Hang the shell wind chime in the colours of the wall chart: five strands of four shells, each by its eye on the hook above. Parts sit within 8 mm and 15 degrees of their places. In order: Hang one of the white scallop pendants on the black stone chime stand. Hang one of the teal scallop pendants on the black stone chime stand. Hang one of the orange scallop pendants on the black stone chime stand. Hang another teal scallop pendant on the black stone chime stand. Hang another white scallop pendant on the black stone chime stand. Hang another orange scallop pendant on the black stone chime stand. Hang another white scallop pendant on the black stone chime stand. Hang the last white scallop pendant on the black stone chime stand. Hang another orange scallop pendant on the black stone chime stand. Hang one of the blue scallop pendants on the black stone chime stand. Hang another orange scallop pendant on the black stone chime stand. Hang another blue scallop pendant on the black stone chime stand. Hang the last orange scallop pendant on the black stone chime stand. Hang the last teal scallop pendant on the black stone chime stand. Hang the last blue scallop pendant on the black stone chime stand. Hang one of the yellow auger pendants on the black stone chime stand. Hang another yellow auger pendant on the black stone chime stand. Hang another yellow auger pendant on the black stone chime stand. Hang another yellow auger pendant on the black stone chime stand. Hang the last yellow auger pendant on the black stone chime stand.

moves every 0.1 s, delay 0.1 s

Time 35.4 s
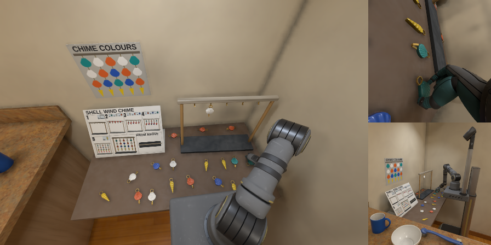C549 R601707351531592522443500582023t512514604i512564606m505536562e574590312 E493549

Ri501496499m500500497
Rt501505499i501495499
Rm500500497
hold
hold
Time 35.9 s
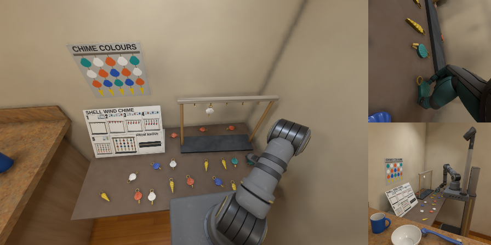C549 R601707351531592522443500582022t513515604i513563605m505536559e574590312 E493549

R498489499
R496476498500502501500
R493458500500511502500
R490447502500522503500
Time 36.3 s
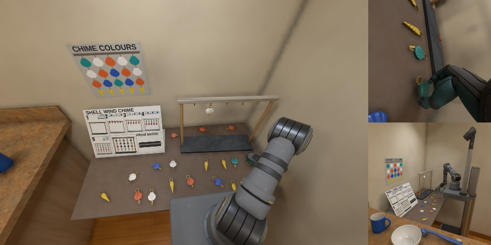C549 R600702351531593522444499583022t513515604i513563605m505536558e573587311 E493549

R489444506501533504500
R489446507502541506500
R491449509503545507500
R492451510503546509500
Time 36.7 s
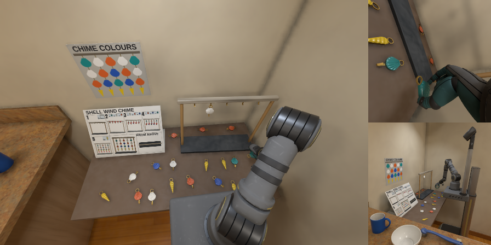C549 R596682353532594509486495599022t513515604i513563605m505536558e560568303 E493549

R494451511502546512500
R496449512502545516500
R497446513504545519500
R498444513507544522500
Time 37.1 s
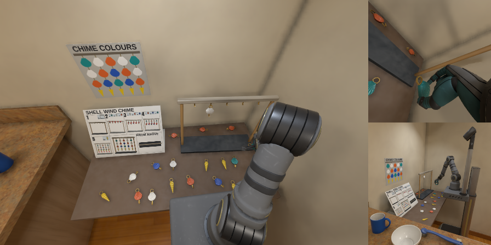C549 R595667355521598499532494594022t513515604i513563605m505536558e550560296 E493549

R499443514510542523500
R501444513513541523500
R502446513515539521500
R503449513517538518500
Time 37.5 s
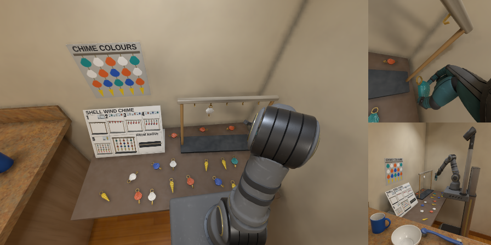C549 R593646360493599510578500562022t513515604i513563605m505536558e540555286 E493549

R502453515518536515500
R501457517519535513500
R499463518520532510500
R497470519520529507500
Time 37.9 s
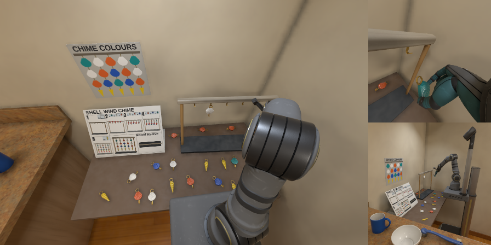C549 R594632365485594532595504531022t513515604i513563605m505536558e537554283 E493549

R496479521518522503500e483502504
R495487521515516501500
R497493516509509500500
hold
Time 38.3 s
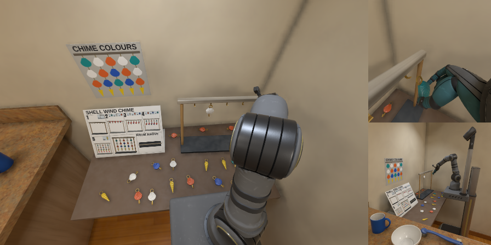C549 R593625373492584553600505507022t513515604i513563605m505536558e532554283 E493549

R500499503
R500500500501500500500
hold
hold
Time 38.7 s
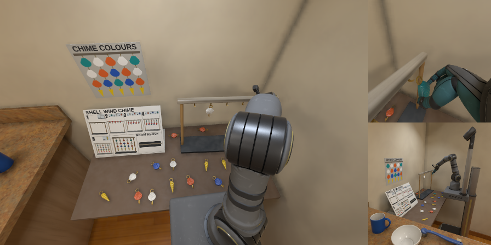C549 R592624374494583556600504505022t513515604i513563605m505536558e530554284 E493549

hold
R500502504500500499500
R500504506
R500505508
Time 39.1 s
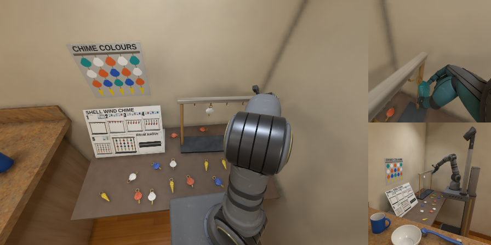C549 R592625375494583556600504505022t513515604i513563605m505536558e529555286 E493549

R500505508
R500505508
R500506508
R500509508
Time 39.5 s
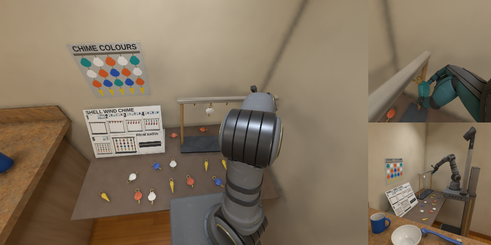C549 R592627377494583556600504505022t513515604i513563605m505536558e528556288 E493549

R500510507
R500510508503501500500
R500509509505501500500
R499508510508501500500
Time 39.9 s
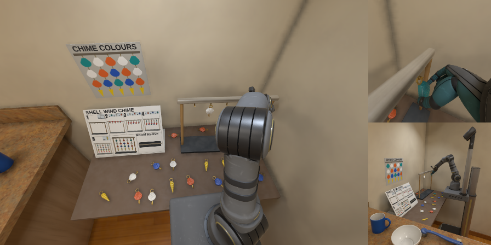C549 R592630379495582557600503504022t513515604i513563605m505536558e528557292 E493549

R499506510508500500500
R500505509508500501500
R500503508507500501500
R500502506t499504500m500500499
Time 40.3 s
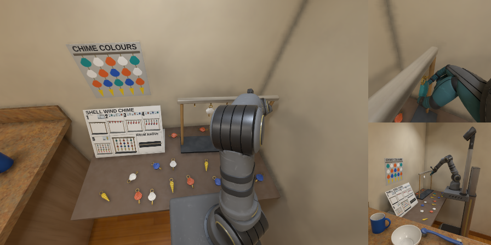C549 R592632383494576565600504504022t513515604i513563605m505536558e526559296 E493549

hold
hold
hold
hold
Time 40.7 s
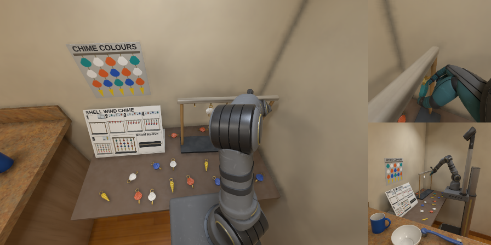C549 R592632384494575566600504504022t513515604i513563605m505536557e526560296 E493549

Rt500502500i500498500
Rt500499500i500501500
hold
Rt500498500i500502500
Rt500497500i500502500
R501500500t500497500i500503500
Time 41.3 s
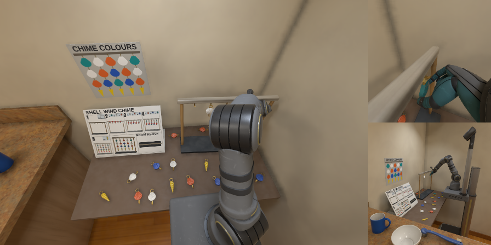C549 R592632384494575566600504504024t513513604i513565605m505536557e526560296 E493549

Rt500495500i500505500m500500502
Rm500500503
Rm500500504
hold
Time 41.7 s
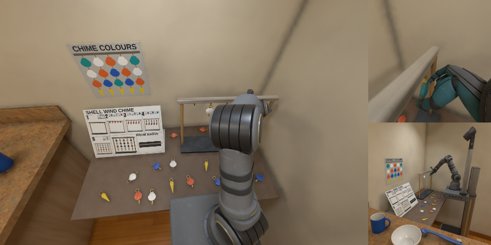C549 R592632384494575566600504504031t513509604i513569605m505536559e526560296 E493549

R500497497499500500500m500500502
R500490490498499500500
R499488480492495501500
R496491471484489501500
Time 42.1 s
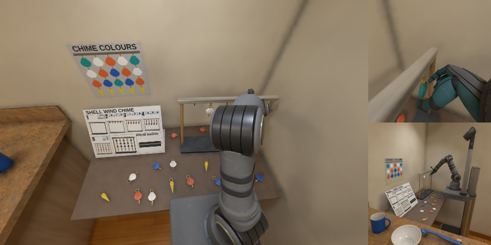C549 R592630382494576565600504505032t513508604i513570605m505536562e526559295 E493549

R492499467477481500500
R487508469473474498500
R482516474474468496500
R478524481476465493500
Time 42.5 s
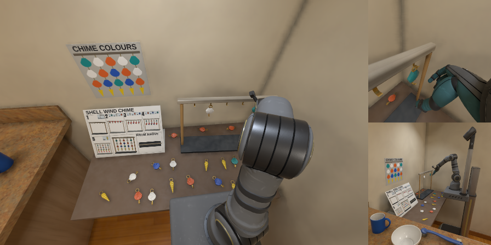C549 R588631371483589541597507525033t513508604i513570605m505536562e535554283 E493549

R476530487478462491500
R476534493480460488500
R478537500482459486500
R480540507485458485500
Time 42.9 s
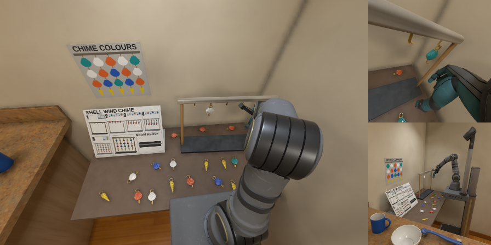C549 R580641366483598509578508562033t513508604i513570605m505536562e538554283 E493549

R483542515488457484500
R487544522491457483500
R492546531495458482500
R496549540499459482500
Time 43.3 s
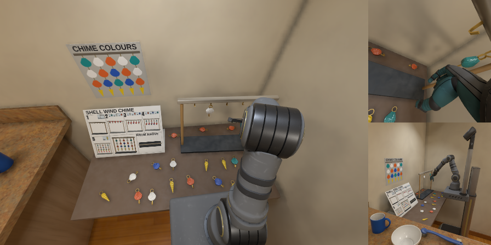C549 R576656370502600491540508591033t513508604i513570605m505536562e539557293 E493549

R501551549502462482500
R505552557505467483500
R507552563507472484500
R509551567507477486500
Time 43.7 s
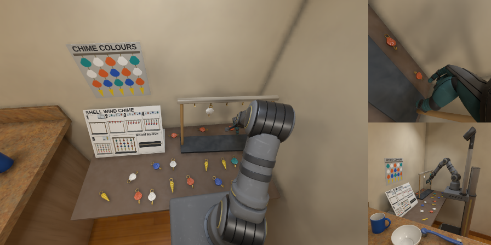C549 R577673387526597498500503600033t513508604i513570605m505536562e549568308 E493549

R510548565505482487500
R511545560503486490500
R510539549502489492500
R509532535501493495500
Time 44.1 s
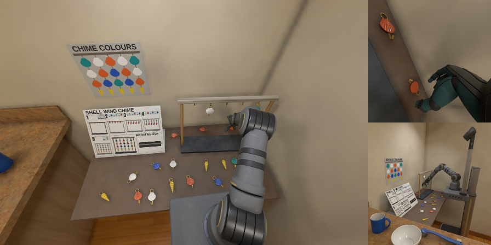C549 R581690410538592509478500597033t513508604i513570605m505536562e556594324 E493549

R507522521501496497500
R504511511
R502504504
hold
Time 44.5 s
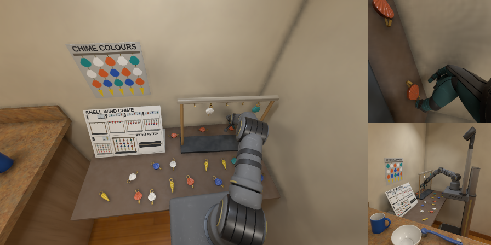C549 R583696415540591510475500597033t513508604i513570605m505536562e558603326 E493549

hold
hold
R502508501
R504517502500499500500
R505524502
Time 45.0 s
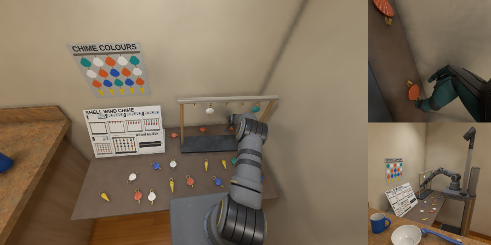C549 R583697416540591511474500597033t513508604i513570605m505536562e558604326 E493549

R505524502
R504520502
R504514501
R503508501
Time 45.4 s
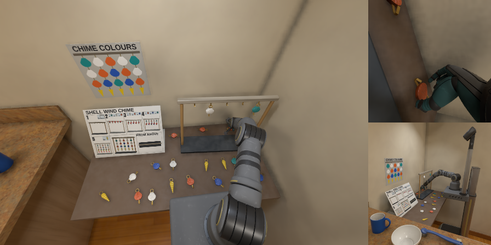C549 R585705416540591511474500596033t513508604i513570605m505536562e560612327 E493549

R501504500
hold
hold
hold
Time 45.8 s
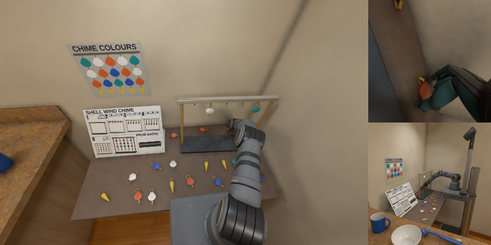C549 R585707416540591511474500596033t513508604i513570605m505536562e560614327 E493549

Rt500503500i500497500
Rt500506500i500495500
hold
Rt500505500i500495500
Rt500504500i500495500
Rt500504500i500495500
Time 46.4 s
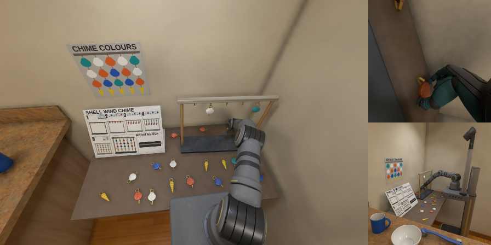C549 R585706416540591511474500596024t512513604i513565605m505536562e560614327 E493549

Rt500499500i499500500
Rt500503500i500497500m500500499
Rt501504500m500500498
Ri501495500m500500497
Rt501505499i501495499
Rm500500498
Rm500500498
hold
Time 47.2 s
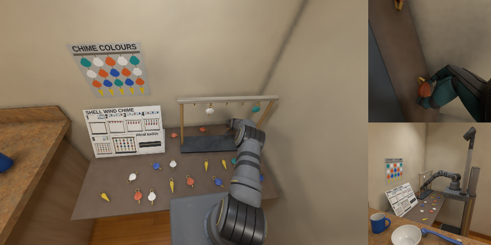C549 R585706416540591511474500596022t513514604i513563605m505536558e560614327 E493549

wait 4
R500500499
hold
hold
hold
R498490499
R495478498500500499500
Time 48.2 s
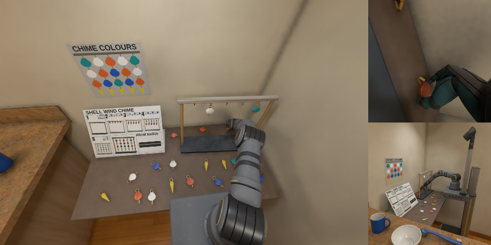C549 R585707416540591511474500596022t513515604i513563605m505536558e560614327 E493549

R490461492502498495500
R487449484504495491500
R484441475507490486500
R483437467509485483500
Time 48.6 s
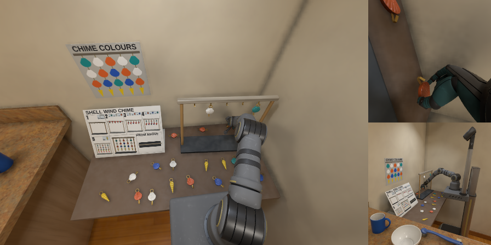C549 R582696414544589514471499596022t513515604i513563605m505536558e556602326 E493549

R482437460511479482500
R482438456512475482500
R482441453512471483500
R483443452512469484500
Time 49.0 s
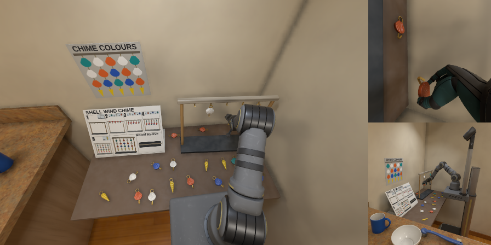C549 R577675403555576535451496587022t513515604i513563605m505536557e550578317 E493549

R483446451513467485500
R484448452514466487500
R484450453515465488500
R484451455516464490500
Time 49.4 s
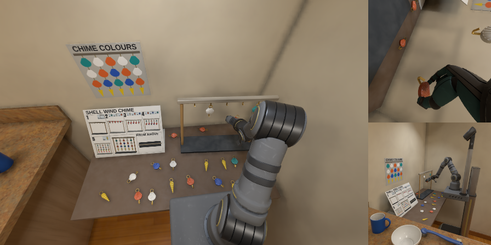C549 R571656388549558565423496563022t513515604i513563605m505536557e550563301 E493549

R482451457517463491500
R480452459519462493500t499505500i500495500
R476454468520465494500
R473458479520470495500
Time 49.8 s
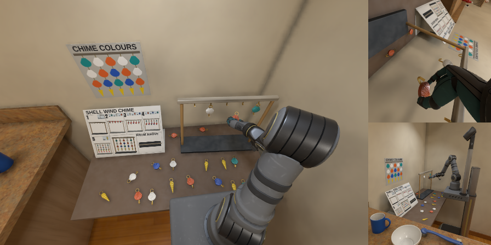C549 R564638374523538590403497526022t513514604i513563605m505536557e550557288 E493549

R474468496517479496500
R478480508513486498500
R486490511508493499500
hold
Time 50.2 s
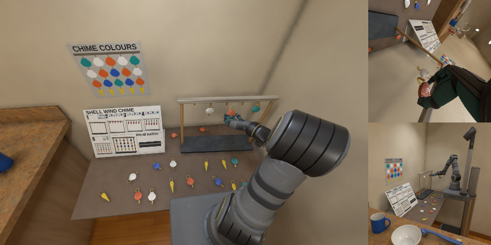C549 R555626370498519598400500498022t512515605i513563606m505536557e549556285 E493549

hold
hold
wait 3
R501500501
hold
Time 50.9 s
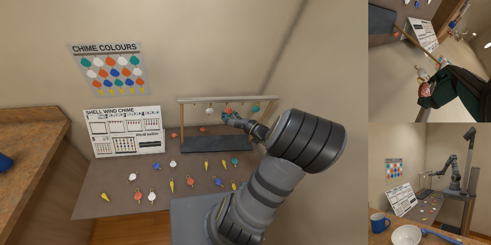C549 R553625372495515599400501495022t512515605i513563606m505536557e550556286 E493549

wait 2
R500502504
R500504506501499501500
R500505508
R500506508
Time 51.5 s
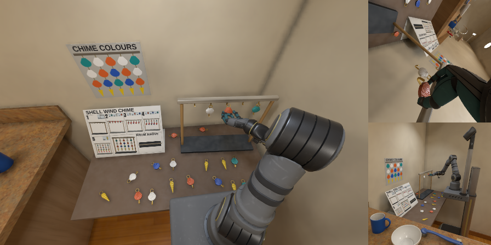C549 R553626373495515599400500494022t512515605i513563606m505536557e550557288 E493549

R499505508
R499507508
R499508508
R500510507
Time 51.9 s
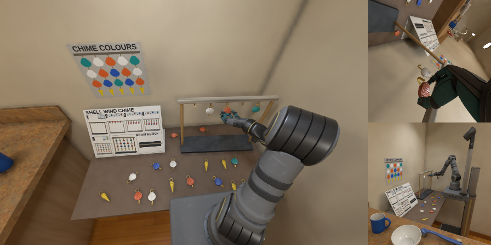C549 R553628376494514599400500494022t512515605i513563606m505536557e552559291 E493549

R500510508
R500509510
R500507511
R500505511
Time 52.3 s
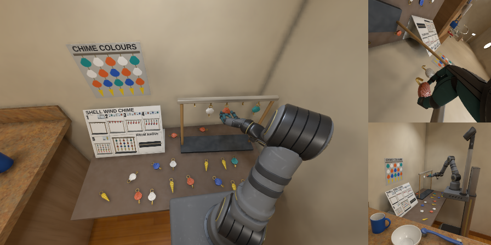C549 R553631378494514599400500494022t512515605i513563606m505536557e553560294 E493549

R500504510
R499502509
R499501507
hold
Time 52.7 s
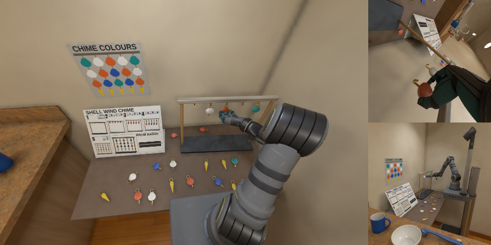C549 R553633381494514599400500494022t512515605i513563606m505536557e554562297 E493549

R500500501
hold
hold
Rt500502500i500497500
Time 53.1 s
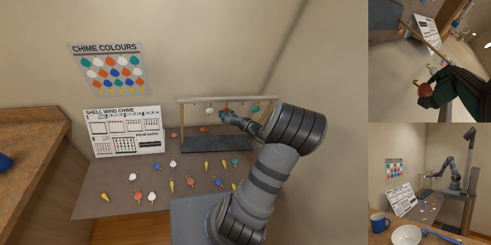C549 R552633382494514599400500494022t512515605i513563606m505536557e554562297 E493549

Rt501500500i501500500
Rt500499500i500501500
Rt500498500i500502500
Rt500498500i500502500
Rt500497500i500503500
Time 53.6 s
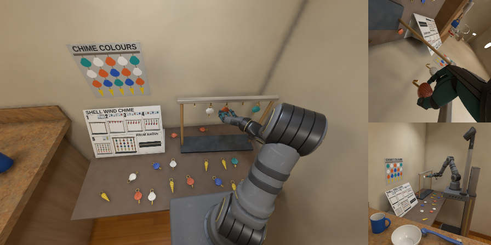C549 R552633382494514599400500494025t512513605i513564606m505536557e554562297 E493549

Rt500495500i500506500m500500502
Rt501496500m500500503
Rm500500504
hold
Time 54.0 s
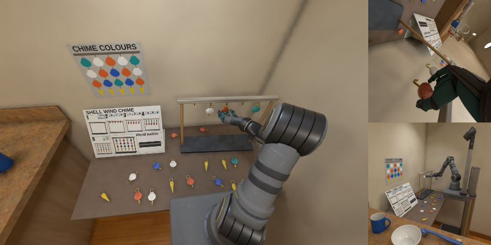C549 R552633382494514599400500494031t512509605i513570606m505536559e554562297 E493549

R501499495
R503499485499500500500
R507501469494500499500m500500501
R512506453487499499500
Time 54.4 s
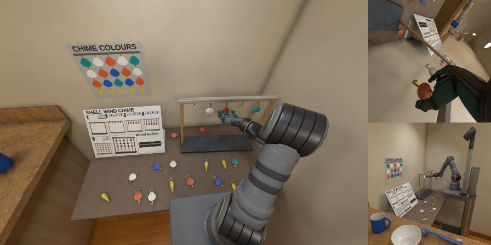C549 R553632380494515599400500494033t513508605i513571606m505536562e554561296 E493549

R518514442479498498500
R523524438473497498500
R526533439469497498500
R528540442466498497500
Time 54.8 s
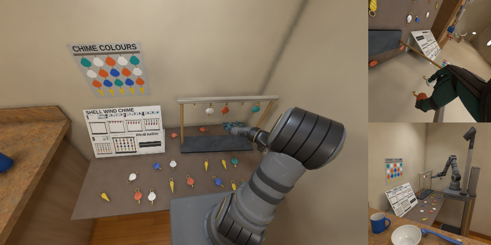C549 R558637363493533594400500493033t513508605i513571606m505536563e552557288 E493549

R528545445465499497500
R528549447465499496500
R528552449465499496500
R528555451466498496500
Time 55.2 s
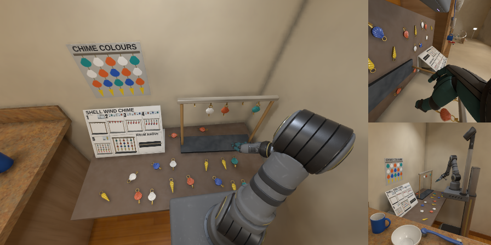C549 R567652343493566575400500491033t513508605i513571606m505536563e554558287 E493549

R527558453466498496500
R526561456467499496500
R524563461470499496500
R520562467474499496500
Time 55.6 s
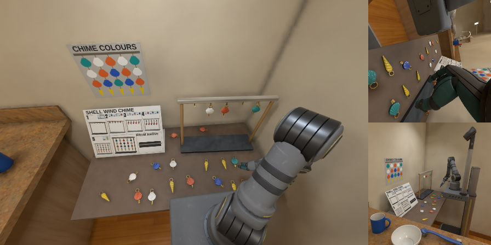C549 R576672326495589545401500489033t513508605i513571606m505536563e562565296 E493549

R515556475480499497500
R510545484486499497500
R505531491492500498500
hold
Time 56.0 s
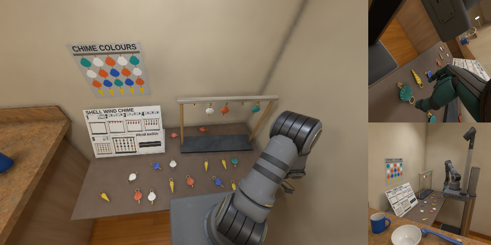C549 R581691315497598520401500488033t513508605i513571606m505536563e569578307 E493549

R501506499
hold
hold
hold
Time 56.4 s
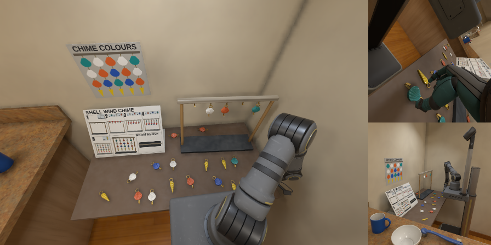C549 R582696314498598517401501488033t513508605i513571606m505536563e570581309 E493549

R499509501499500500500
R499518502
R499525502
R500525503
R500520502
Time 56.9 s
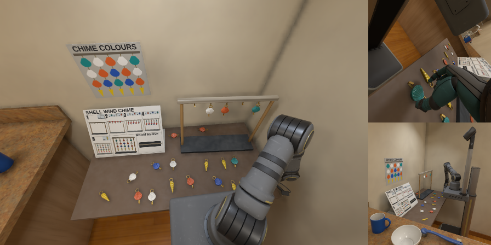C549 R582701315498599516401500488033t513508605i513571606m505536563e572586311 E493549

R500515502
R500508501
R499504501
hold
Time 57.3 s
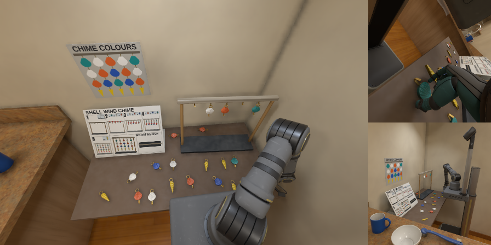C549 R582706315498599516401500488033t513508605i513571606m505536563e574589312 E493549

hold
Rt500502500i500499500
Rt500504500i500497500
Rt500504500
Rt500504500i500496500
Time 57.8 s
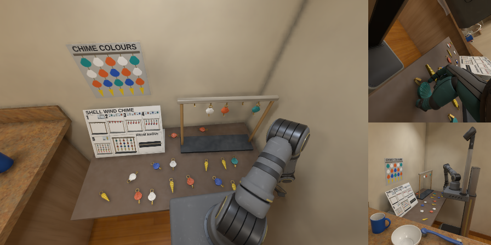C549 R582706315498599516401500488030t513510605i513570606m505536563e574590312 E493549

Rt500504500i500496500
Rt500504500i500496500
Rt500504500i500495500
Rt500504500i500494500
Rt500504500i500494500
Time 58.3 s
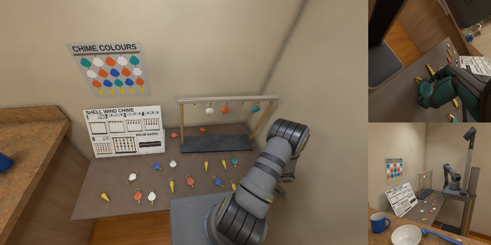C549 R582706315498599516401500488023t513515605i512566606m505536563e574590312 E493549

Rt500502499i501496499
Rt500504499i501495499m500500498
Rt500505499i501494499m500500497
hold
Rm500500497
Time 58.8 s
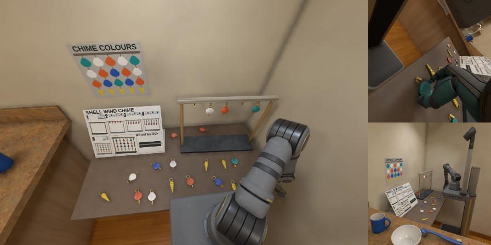C549 R582706315498599516401500488022t513516604i513564605m505536561e574590312 E493549

hold
hold
R500490499
R499478499501500500500e495481492
R494459504503499501500e487465486
